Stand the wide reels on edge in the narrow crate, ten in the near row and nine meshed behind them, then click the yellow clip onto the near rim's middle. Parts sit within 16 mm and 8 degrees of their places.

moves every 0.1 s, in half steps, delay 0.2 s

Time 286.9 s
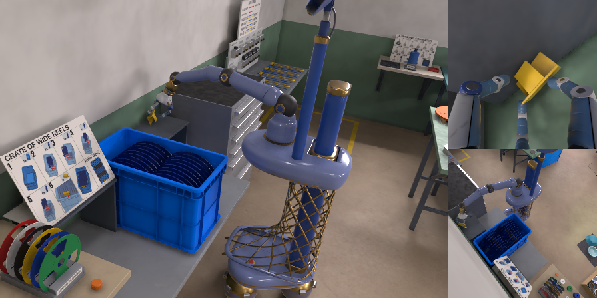C528 R427738783458590505409458496065t500468646i535539645m467519647e521661741

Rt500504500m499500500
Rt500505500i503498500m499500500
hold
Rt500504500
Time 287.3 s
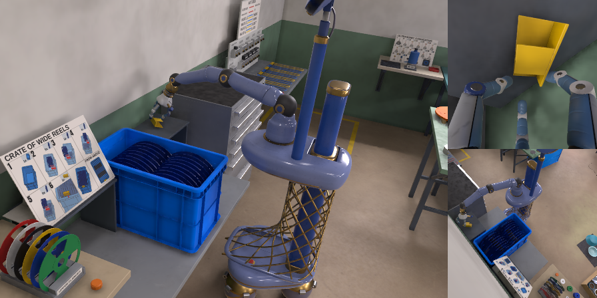C528 R427741783459591505409459496059t500472646i541526646m468519646e521662741

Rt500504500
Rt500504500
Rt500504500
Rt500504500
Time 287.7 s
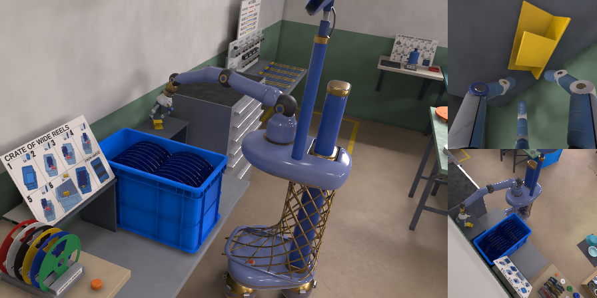C528 R427741783460591506408460495057t500478646i543525646m467519646e521662741

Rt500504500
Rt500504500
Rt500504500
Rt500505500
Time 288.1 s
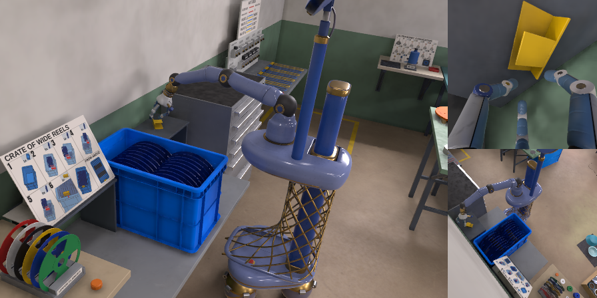C528 R427740783460591506408460495053t500483646i543525646m467519646e521662741

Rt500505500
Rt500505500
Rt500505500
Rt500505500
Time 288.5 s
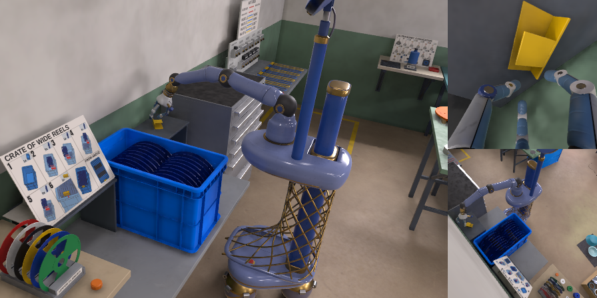C528 R427740783460591506408460495050t500489647i543525646m467519646e521662741

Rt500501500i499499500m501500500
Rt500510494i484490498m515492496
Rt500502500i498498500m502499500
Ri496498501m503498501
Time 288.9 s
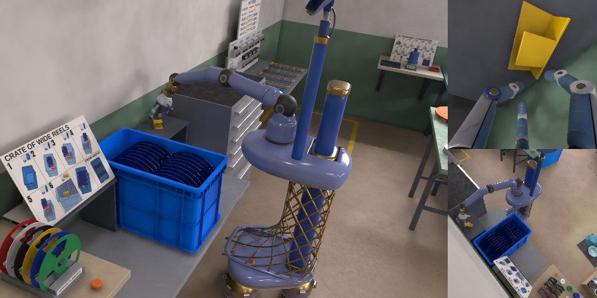C528 R427740783460591506408460495046t500494647i543525646m467519646e521662741

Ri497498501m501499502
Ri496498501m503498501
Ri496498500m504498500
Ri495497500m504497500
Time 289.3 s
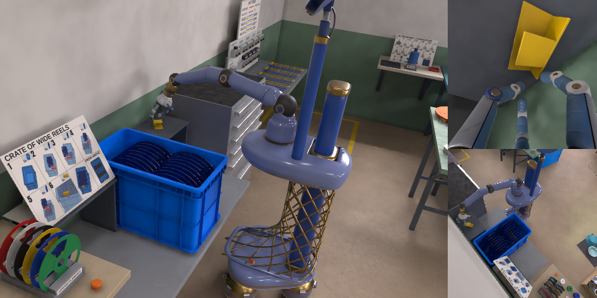C528 R427740783460591506408460495035t500496646i536521647m473516647e521662741

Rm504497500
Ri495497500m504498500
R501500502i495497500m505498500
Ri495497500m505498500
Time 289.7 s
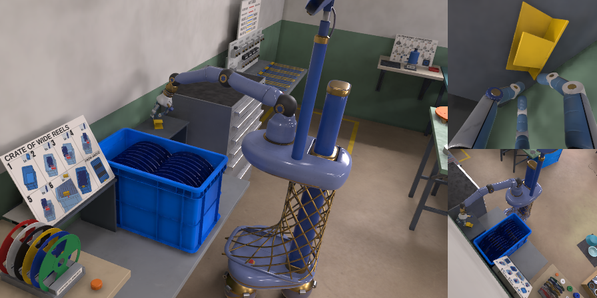C528 R427740783460591506408460495028t500496647i531518647m478513647e521662741

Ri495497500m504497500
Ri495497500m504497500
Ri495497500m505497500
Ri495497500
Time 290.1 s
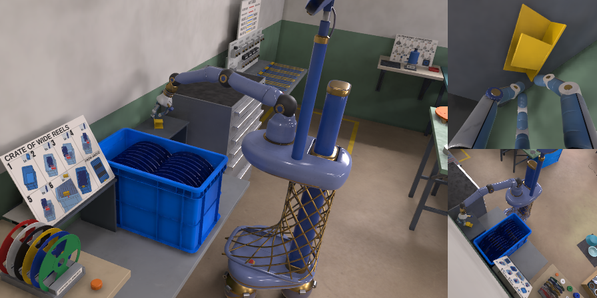C528 R427740783460591506408460495020t500496647i526516647m483510647e521662741

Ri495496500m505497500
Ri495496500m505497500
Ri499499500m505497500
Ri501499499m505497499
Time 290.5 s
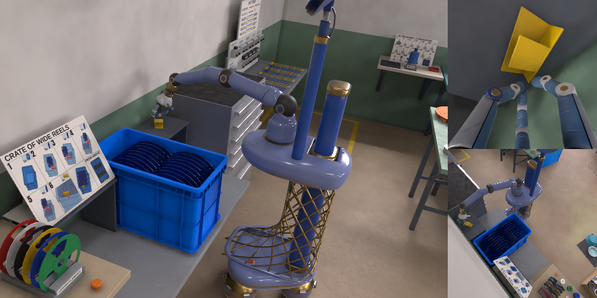C528 R427740783460591506408460495013t500496647i521513647m487507647e521662741

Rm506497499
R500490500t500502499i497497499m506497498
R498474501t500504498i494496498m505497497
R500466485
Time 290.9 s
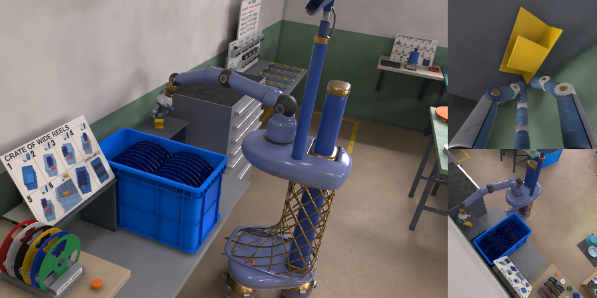C528 R427740783460591506408460495009t500495647i520512646m491505648e521662741

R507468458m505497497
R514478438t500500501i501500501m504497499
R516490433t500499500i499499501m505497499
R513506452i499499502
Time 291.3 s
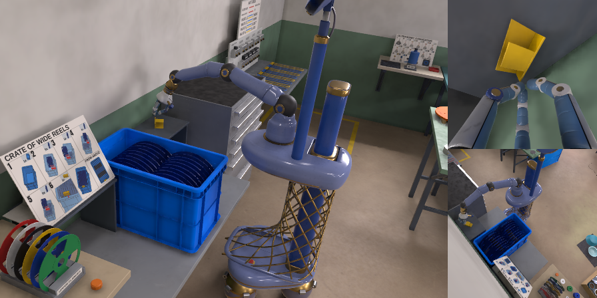C528 R428734778460591506409460495004t500496646i515509645m492505647e522654740

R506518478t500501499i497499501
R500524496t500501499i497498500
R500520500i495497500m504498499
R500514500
